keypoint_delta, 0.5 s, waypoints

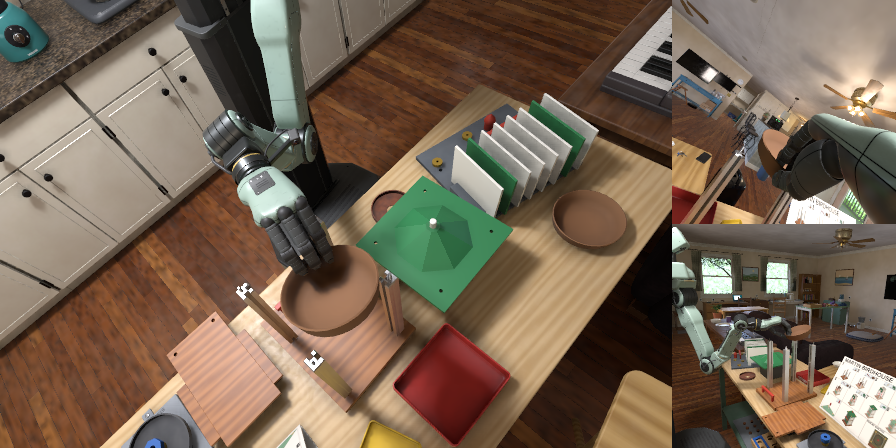R -129 562 286, 37 72 -58, 36 -69 -63, 0, tips 21 46 149, 29 67 151, 6 64 149, -16 68 145. Base. Camera 915, -15 85 51, 98 18 0

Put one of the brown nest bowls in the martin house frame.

R441620506508517536521515533t500522492i498484494m500496498r500496498 B500500500
